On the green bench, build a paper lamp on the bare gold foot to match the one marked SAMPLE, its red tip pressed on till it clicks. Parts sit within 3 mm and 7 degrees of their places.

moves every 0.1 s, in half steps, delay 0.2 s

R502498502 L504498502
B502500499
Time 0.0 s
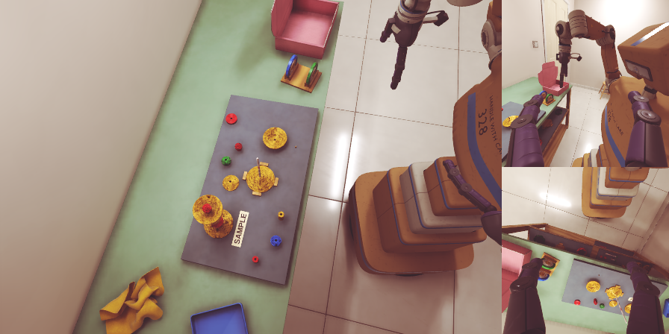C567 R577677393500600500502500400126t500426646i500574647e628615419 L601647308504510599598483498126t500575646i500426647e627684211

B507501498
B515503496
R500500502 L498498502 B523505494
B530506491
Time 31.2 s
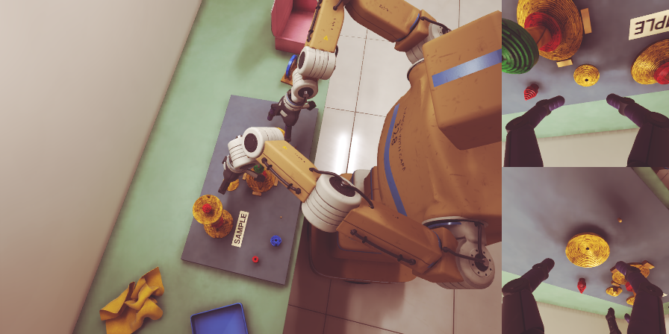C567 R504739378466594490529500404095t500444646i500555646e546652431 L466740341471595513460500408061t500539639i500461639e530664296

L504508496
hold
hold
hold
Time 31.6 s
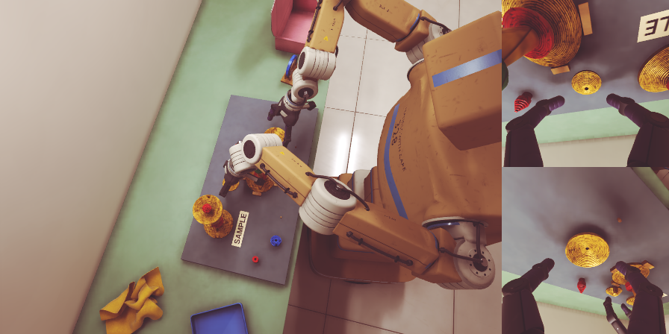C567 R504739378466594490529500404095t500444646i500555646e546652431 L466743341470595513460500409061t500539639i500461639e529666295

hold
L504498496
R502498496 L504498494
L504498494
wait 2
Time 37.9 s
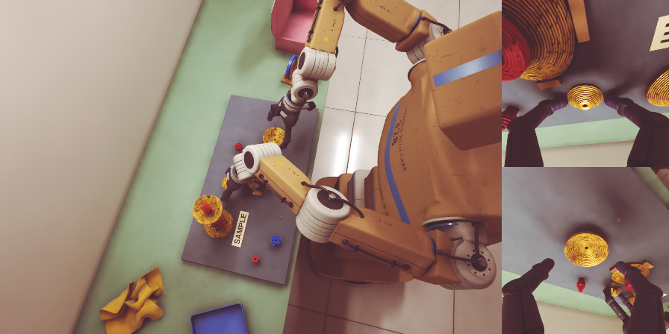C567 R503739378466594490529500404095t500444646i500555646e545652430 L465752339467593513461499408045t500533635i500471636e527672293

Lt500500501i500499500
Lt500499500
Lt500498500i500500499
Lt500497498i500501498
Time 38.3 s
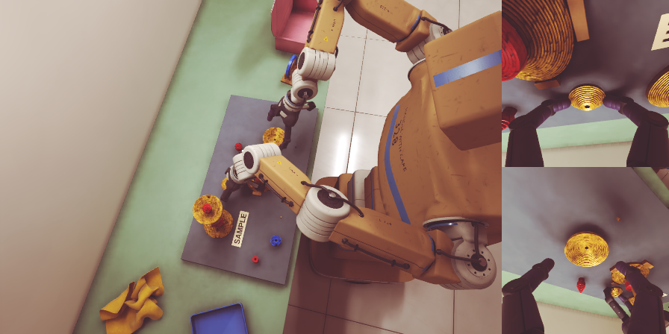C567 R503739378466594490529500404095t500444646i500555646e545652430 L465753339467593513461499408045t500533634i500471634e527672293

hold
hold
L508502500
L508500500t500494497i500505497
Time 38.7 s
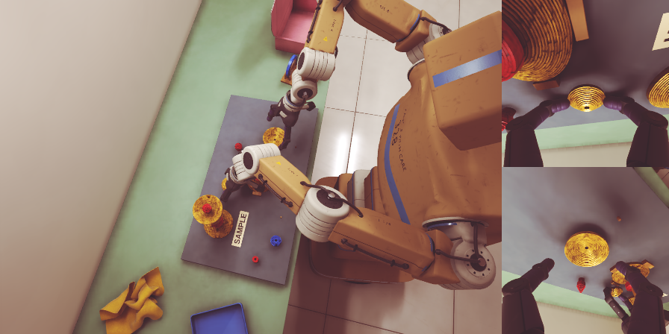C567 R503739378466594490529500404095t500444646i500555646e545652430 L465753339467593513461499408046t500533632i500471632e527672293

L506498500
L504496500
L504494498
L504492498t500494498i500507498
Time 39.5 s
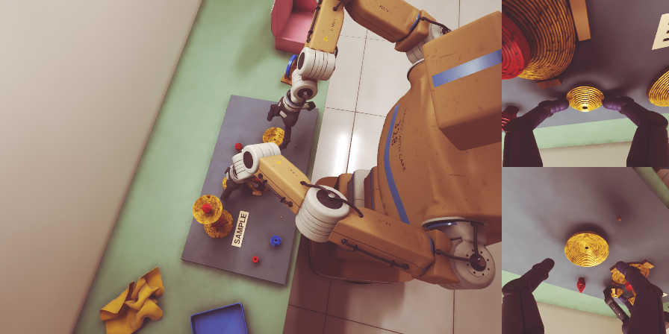C567 R503739378466594490529500404095t500444646i500555646e545652430 L465751340467593514460500408045t500532631i500470631e527671293

L506436496500504500500
L508416498500506500500
L512402500500508500500
L518396499500510498500
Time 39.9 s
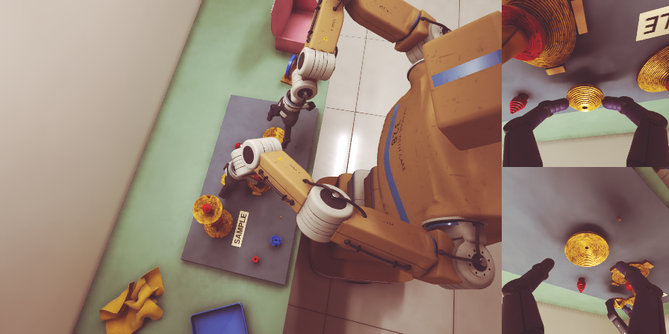C567 R503739378466594490529500404095t500444646i500555646e545652430 L465742340467593515459500409045t500531631i500470631e527666292

L528392499500512498500
L536394501500512500500e528434495
L550400502500512500500
L560412504500510498500
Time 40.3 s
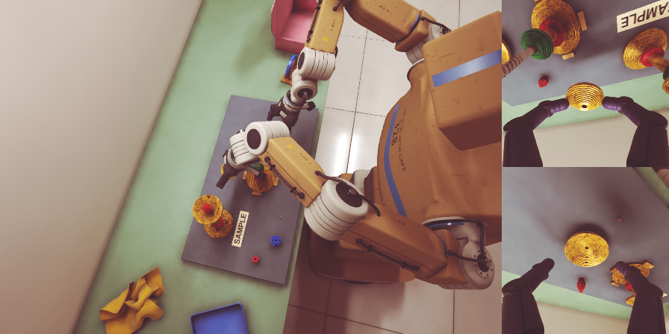C567 R503739378466594490529500404095t500444646i500555646e545652430 L470718340468593517451500413045t500531630i500470631e533650290

L572428507500510498500
L578450507
L568478506500504498500
L548502504
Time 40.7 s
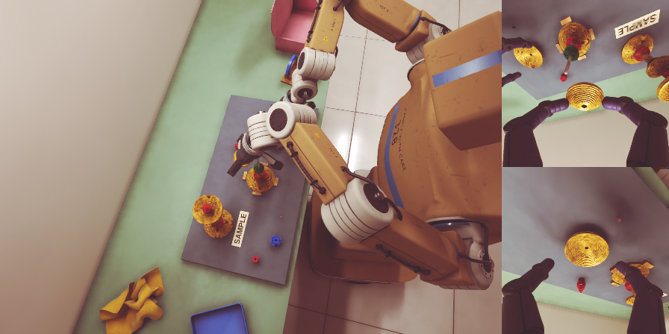C567 R503739378466594490529500404095t500444646i500555646e545652430 L484703342470593519445500416045t500531630i500470631e538639284

L526510503
L510504500
hold
hold
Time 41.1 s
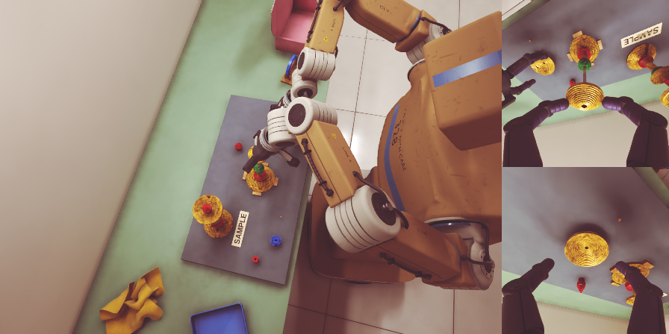C567 R503739378466594490529500404095t500444646i500555646e545652430 L490703343470593520445500417045t500531630i500470631e538638282

L500514500502500496500
L498528500504500494500
L498530500504500494500
L500524500
L502518498
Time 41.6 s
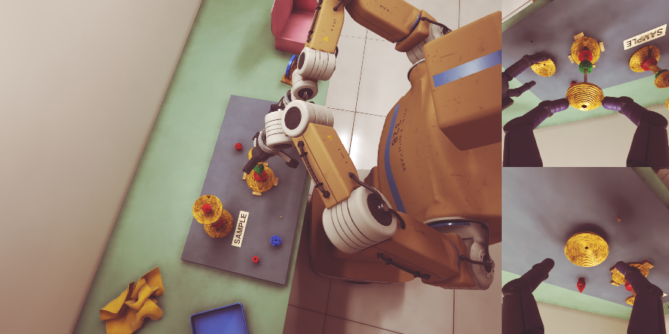C567 R503739378466594490529500404095t500444646i500555646e545652430 L489707343473594521445503417045t500531630i500470631e536641281

L504518498
L502522498
L502532498
L504550498
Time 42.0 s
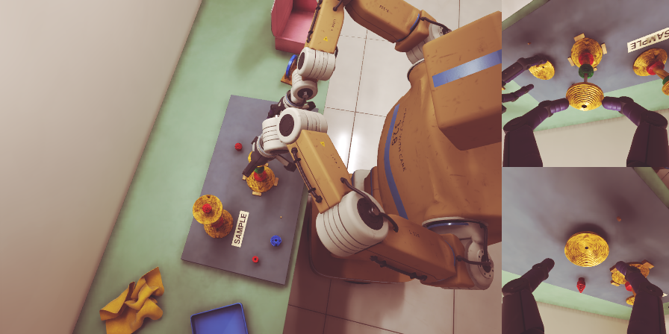C567 R503739378466594490529500404095t500444646i500555646e545652430 L489711343474594521445504417045t500531630i500470631e535643281

L504560498
L504550500e486524500
L504534500
L504514498
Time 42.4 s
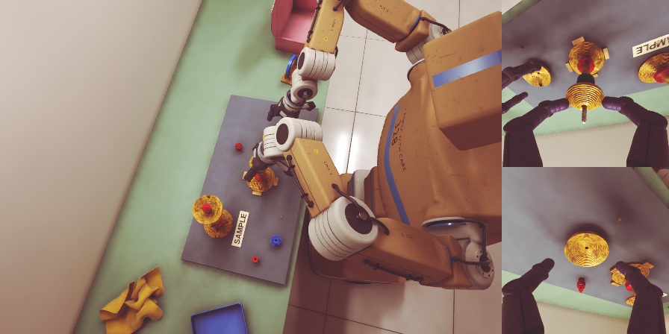C567 R503739378466594490529500404095t500444646i500555646e545652430 L489721343474594521445504417045t500531630i500470631e531648280

hold
hold
Lt500495498i500509497
L504494498t500498499i500503499
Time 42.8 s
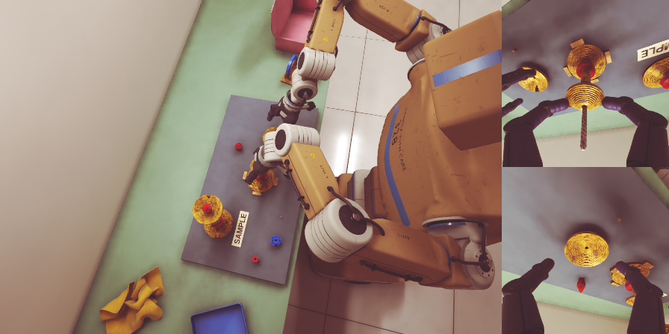C567 R503739378466594490529500404095t500444646i500555646e545652430 L489726343474594522445504417045t500531630i500470631e530649280

L506482496t500501502i500499500
L510468490500498500500t500503505i500496501
L515452475500494500500t500505508i500494505
L517442459500490500500t500504507i500506499
L512456434498486500500t500496499i500505498
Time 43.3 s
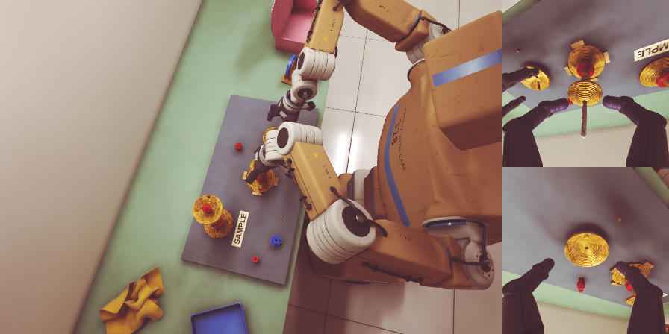C567 R503739378466594490529500404095t500444646i500555646e545652430 L491720341474594521446504416051t500534635i500467633e532646277

L507478412498480500500t500493492i500504496
L501504402498476500500i500504499
L496520398498474498500e502508432
L495534400496474498500t500501499
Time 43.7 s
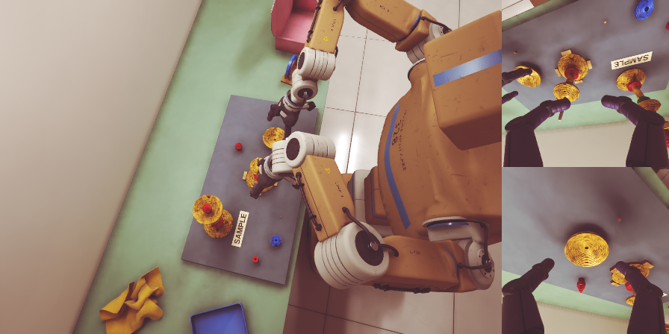C567 R503739378466594490529500404095t500444646i500555646e545652430 L492715325471594517458503409041t500529631i500472630e533643264

L493540406496474500500t500499500e502514444
L491546408496472500500t500496500e504512450
L491548410498474500500t500496500e502518452
L489552412498476500500e498530452
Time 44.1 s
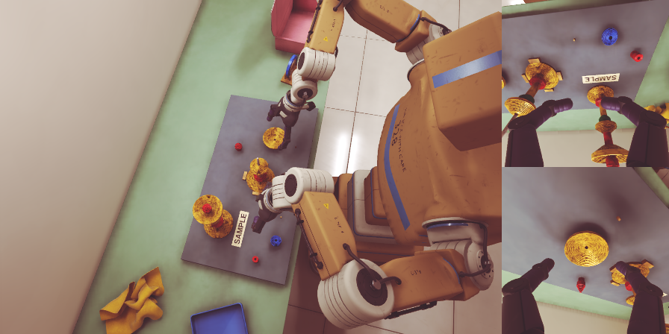C567 R503739378466594490529500404095t500444646i500555646e545652430 L490724305468594509476502403036t500528630i500475631e534645251

L489554416498478500500e496536456
L489556420498484500500
L492556430498490500500
L494546448
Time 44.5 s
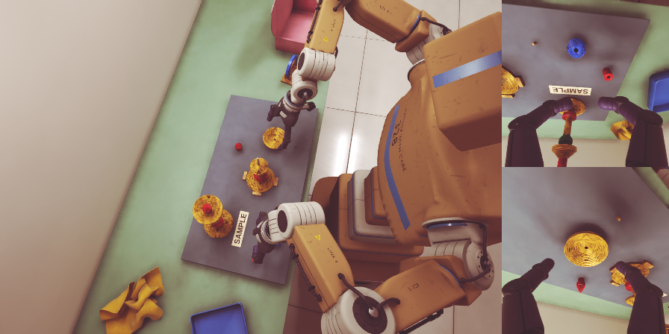C567 R503739377466594490529500404095t500444646i500555646e545652430 L487734289468595504490501400034t500526630i500475631e534650243

L497532468498498502500
L500516486
L502504496
hold
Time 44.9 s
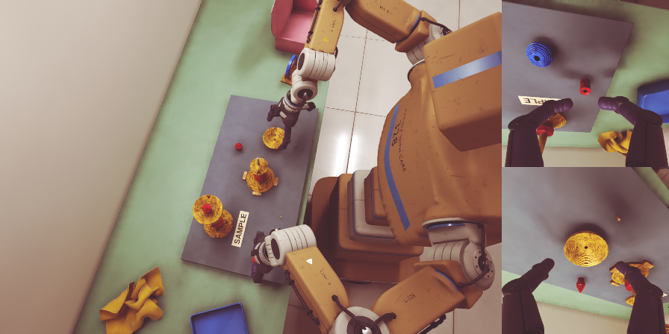C567 R503739377466594490529500404095t500444646i500555646e545652430 L485744279467594502493500400034t500526630i500475631e534657235

hold
L502496502
hold
L502496504
L500496506
hold
L502496504
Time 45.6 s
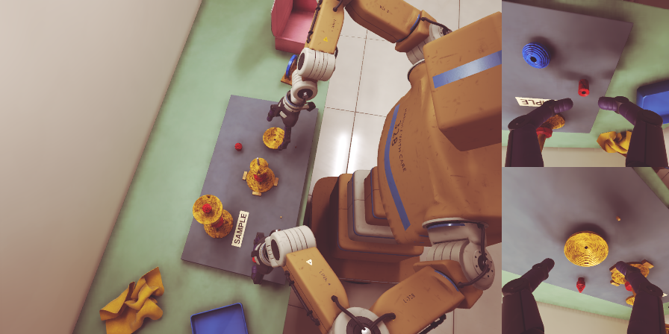C567 R503739377466594490529500404095t500444646i500555646e545652430 L485744279467594502493500400034t500526630i500475631e534657235

hold
hold
L504518500
L504538498502500500500
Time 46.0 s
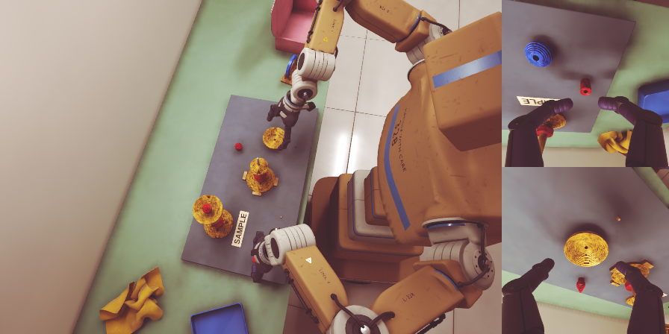C567 R503739377466594490529500404095t500444646i500555646e545652430 L485744279467594502494500400034t500526630i500475631e534657235

L502538498
L502526500t500496500i500505500
L502512502500500500500
L502504502i500505500
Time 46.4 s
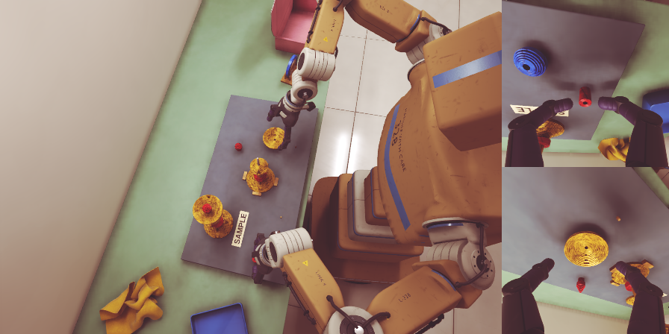C567 R503739377466594490529500404095t500444646i500555646e545652430 L485750279467595503494500400034t500526630i500475631e533661235

Lt500497500i500505500
Li500505500
Lt500497500i500505500
Lt500497500i500505500
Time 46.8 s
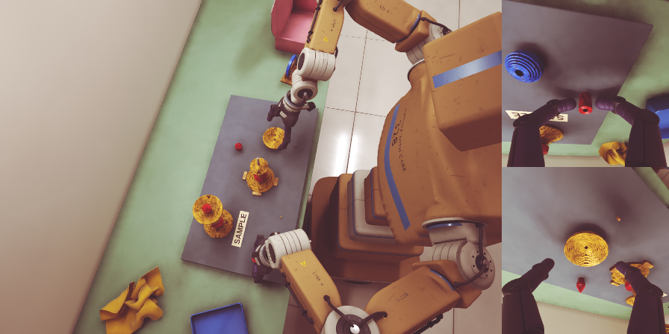C567 R503739377466594490529500404095t500444646i500555646e545652430 L485752279468595503494501400023t500521630i500481631e532663235

Lt500496500i500505500
Lt500496500i500505500
Lt500500499i500502499
Lt500499498i500505497
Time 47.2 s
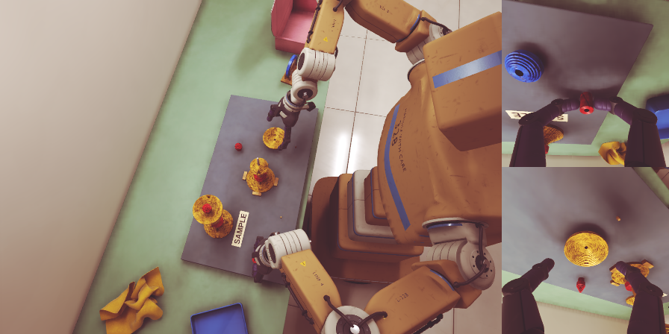C567 R503739377466594490529500404095t500444646i500555646e545652430 L485752279468595503494501400015t500518631i500486631e532663235

Lt500497497i500508495
Lt500495497
L502498500t500494497i500508496
Lt500494498
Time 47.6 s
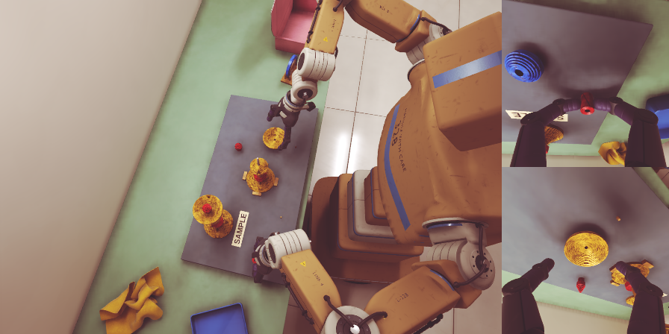C567 R503739377466594490529500404095t500444646i500555646e545652430 L485752279468595503494501400013t500518629i500488630e532663235

hold
L504498500t500496499i500507497
Lt500498499i500504498
hold
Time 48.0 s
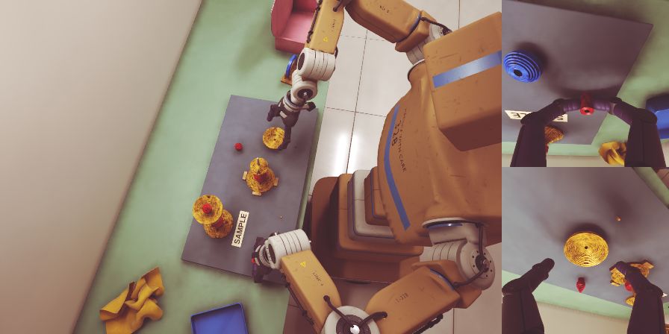C567 R503739377466594490529500404095t500444646i500555646e545652430 L485752279468595503494501400013t500517630i500488630e532663235

L502488502t500498499i500504499
L502472502
L502452514500504500500
L505438534500508500500
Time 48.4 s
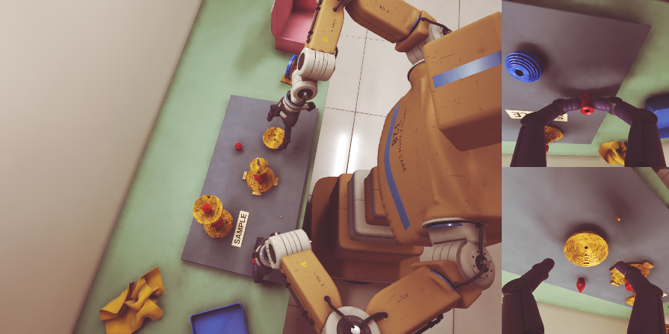C567 R503739377466594490529500404095t500444646i500555646e545652430 L485751279468595503494500400013t500518630i500487631e532662235

L506430556500514500500
L506428572500518500500
L507428582500522500500
L509430586498526500500
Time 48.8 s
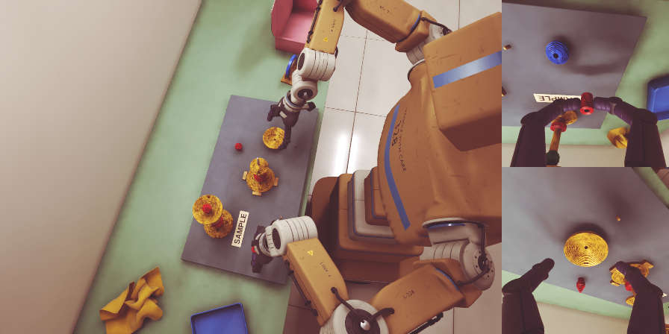C567 R503739377466594490529500404095t500444646i500555646e545652430 L486737289468594506484501401013t500518630i500487631e533654240

L509430590500528500500
L509434590500528500500e502462564
L509436590500528500500e506462568
L509436590500526500500
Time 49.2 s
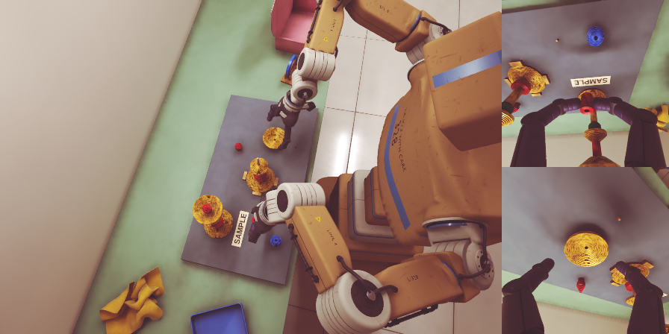C567 R503739378466594490529500404095t500444646i500555646e545652430 L487725305469594511469500405013t500518630i500487631e533648249

L509438592500524500500
L509440592500522500500
L507444590502518500500
L507452586502512500500
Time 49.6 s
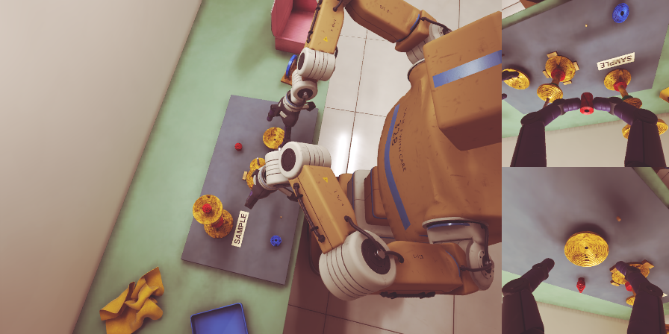C567 R503739378466594490529500404095t500444646i500555646e545652430 L489712324472595515452500412013t500518630i500487631e534641264

L506464572502508502500
L508478554
L505490530i500505497
L502496510500500500500
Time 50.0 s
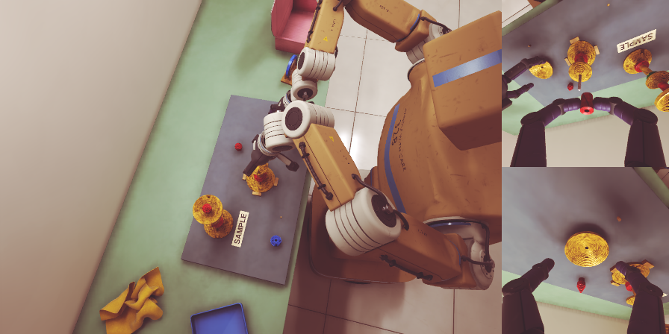C567 R503739378466594490529500404095t500444646i500555646e545652430 L490703342473595518444500417013t500518630i500487631e539637283

hold
hold
hold
hold
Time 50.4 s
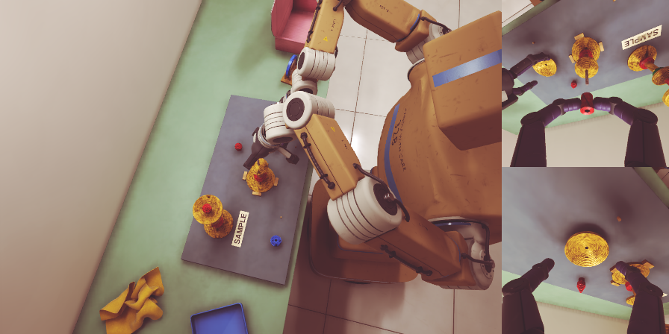C567 R503739378466594490529500404095t500444646i500555646e545652430 L490703344473595518444500417013t500518630i500488631e539638285

hold
L502498496
L504498494
hold
hold
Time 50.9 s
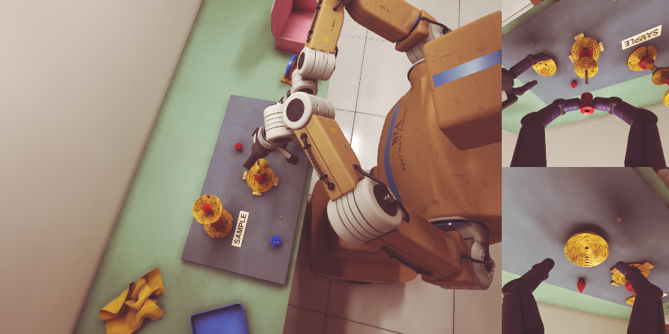C567 R503739378466594490529500404095t500444646i500555646e545652430 L490703344473595518444500417013t500518630i500488631e539638285

hold
L504514498
L504528498
L504532498
L502524498
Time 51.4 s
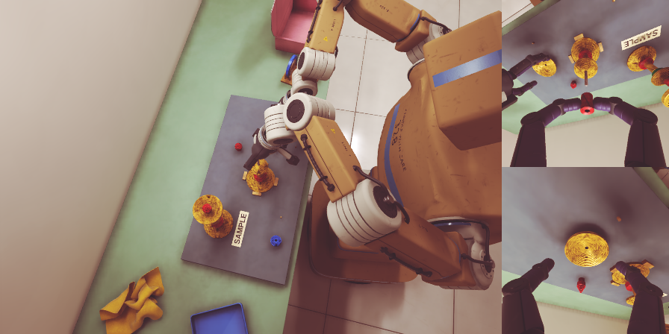C567 R503739378466594490529500404095t500444646i500555646e545652430 L490705343473595518444500417013t500518630i500488631e538639284

L502518498
L504520498
L504532498
L502544498e486520496
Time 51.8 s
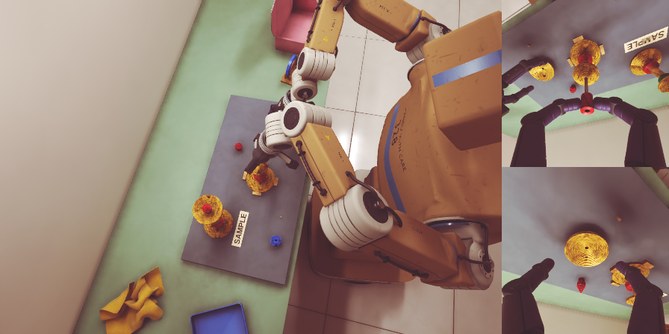C567 R503739378466594490529500404095t500444646i500555646e545652430 L490710343473595518444500417013t500518630i500488631e536641283

L502542498
L504532498
L504516498
hold
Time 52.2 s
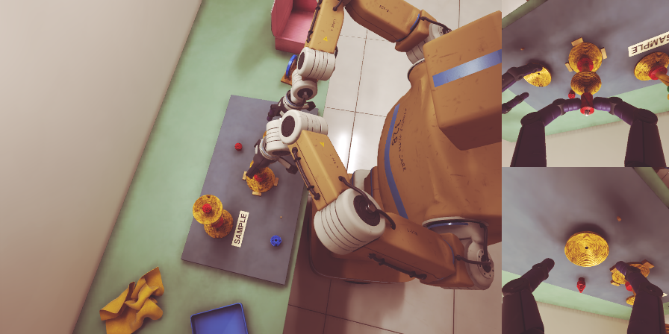C567 R503739378466594490529500404095t500444646i500555646e545652430 L490718343473595518444500417013t500518630i500488631e534644282

L502498498
hold
R502500498 Li500503498
R502518498 L504496498t500499500i500501500
R502534498 L508496496t500501500i500499500
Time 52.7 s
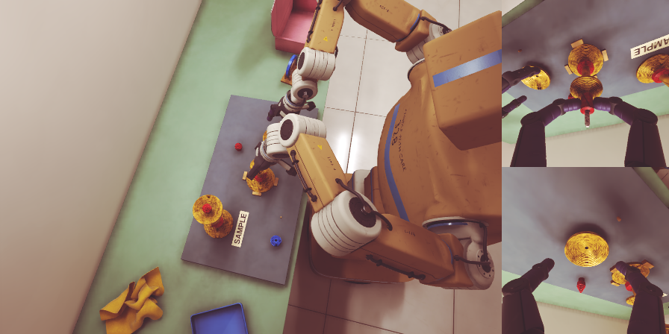C567 R503739378466594490529500404095t500444646i500555646e545652430 L490721343473595518444500417013t500518630i500488630e533645282

R502534498 L516494489t500504500i500497500
R504524498t500507500i500495500 L527490481t500501500i500499500
R504514498 L547484468500502500500t500507500i500491500
Ri500495500 L565480460500504500500t500515503i500480503
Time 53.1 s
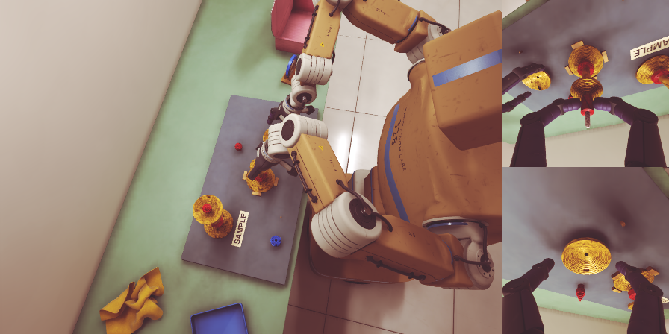C567 R503745378466594490529500404095t500444646i500555646e543655430 L491720343473595518444500417015t500519630i500487631e533645281

R502500498i500495500 L578476451500506500500t500518508i500477508
Ri500495500 L586476447498508498500i500483507
Rt500501500i500495500 L586480449498508498500e520476445
Rt500502500i500495500 L582486453498506498500
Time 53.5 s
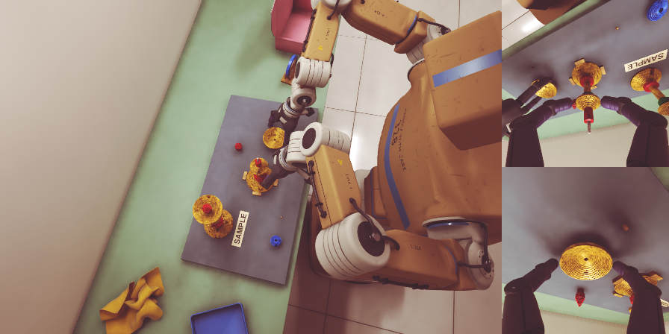C567 R503747377466594490529500404083t500450646i500550646e543657430 L503717335473594519442500418046t500533634i500470634e534641270

Rt500503500i500495500 L565498466
Rt500504500i500495500 L541506477498502496500
Rt500499500i500499500 L522508489
Rt500503500i500494500
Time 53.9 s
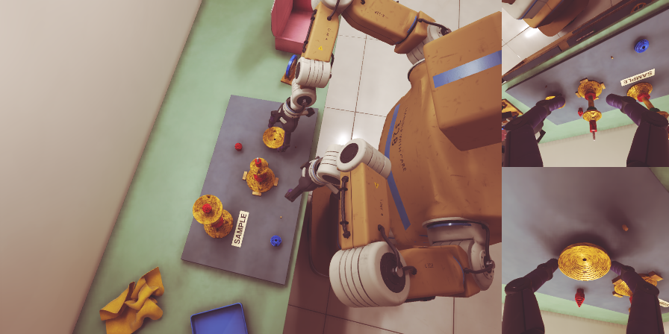C567 R503747377466594490529500404076t500452646i500544646e543657430 L520715325473594520439500421060t500539638i500462638e538637259

Rt500507500i500488499 L504498500
Rt500509500i500486499
Rt500509500
Rt500511500i500486499
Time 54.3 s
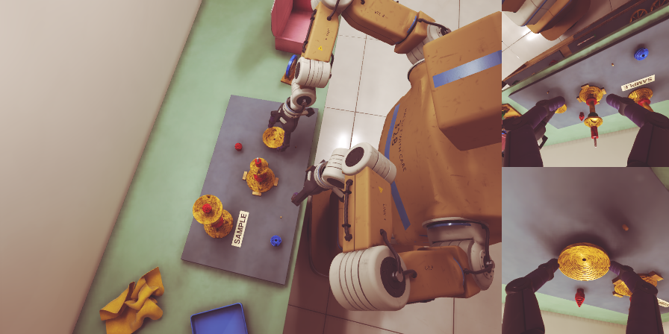C567 R503747377466594490529500404072t500453646i500541646e543657430 L521716324475595519439500421060t500539638i500462638e538637259

R504498502i500486499
L502498502
hold
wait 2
R502478500
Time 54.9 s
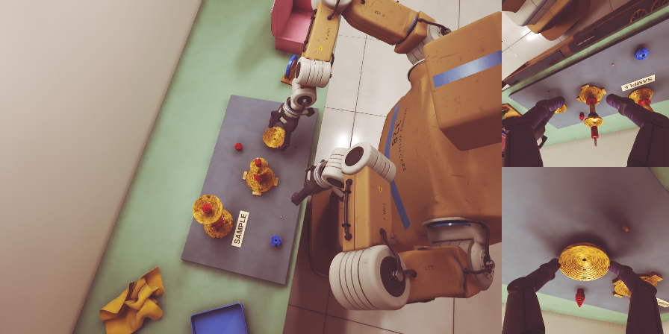C567 R503747378466594490529500404071t500454646i500542647e543657430 L521716325475595519439500421060t500539638i500462638e538637259

R502456498
R500428492500496500500
R498410486500492500500e524448495
R493396474500486500500e525442485
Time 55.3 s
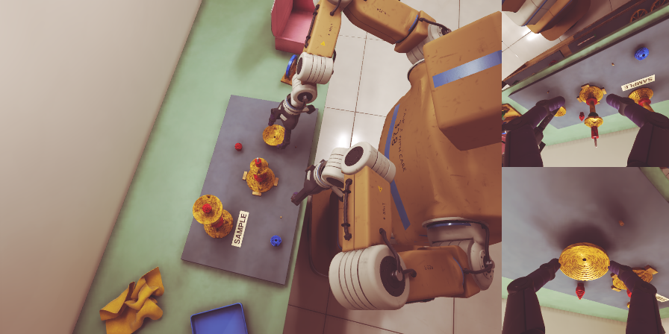C567 R503739377466594490530500405071t500454646i500541647e545653430 L521716325475595519439500421060t500539638i500462638e538637259

R489394460500484500500e521448471
R482396447500482500500e516454455
R478402435500482500500
R477412427500482500500
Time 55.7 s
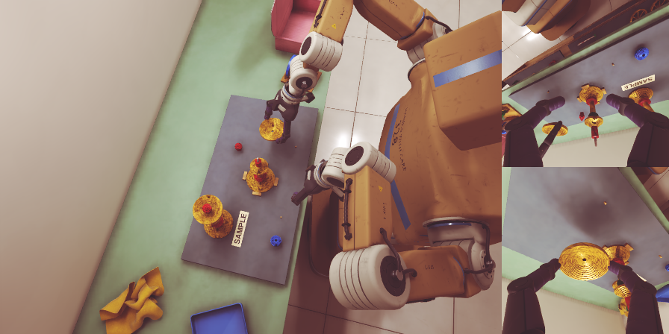C567 R501718369468594486540500408070t500454646i500541647e550641425 L521716325475595519439500421060t500539638i500462638e538637259

R475416419500484500500
R473432417500488500500
R473446417500490500500
R478466433
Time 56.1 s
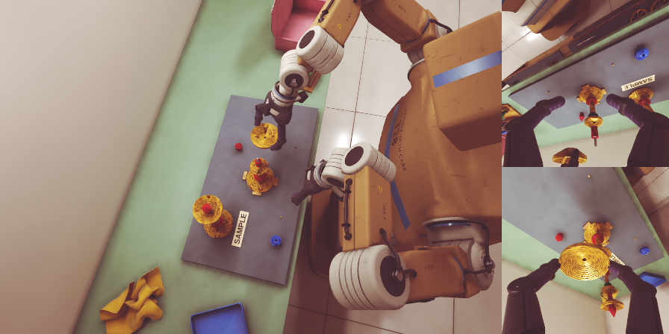C567 R495702353470594483550500413070t500454646i500541647e552635408 L521716325475595519439500421060t500539638i500462638e538637259

R486486454
R493496478
hold
R502498502498500502500
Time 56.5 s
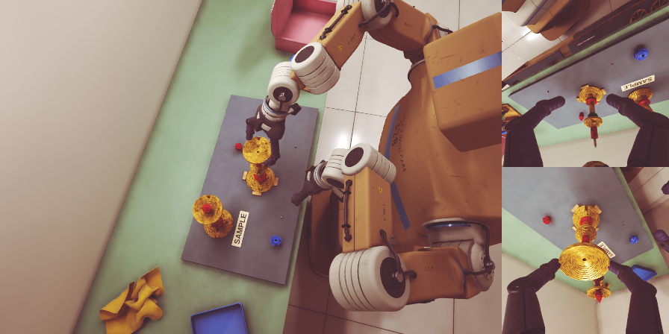C567 R492698343471594482552500415070t500454646i500541647e553636395 L521716324475595519439500421060t500539638i500462638e538637259

hold
hold
hold
hold
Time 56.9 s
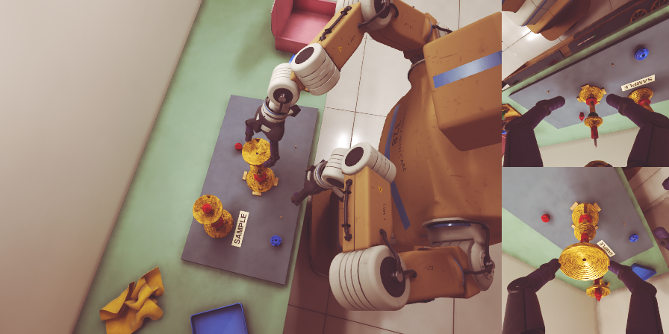C567 R491698342470594482552500415070t500454646i500541647e553636394 L521716324475595519439500421060t500539638i500462638e538637259

R504498504
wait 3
R502514502
R502528502
R502530504
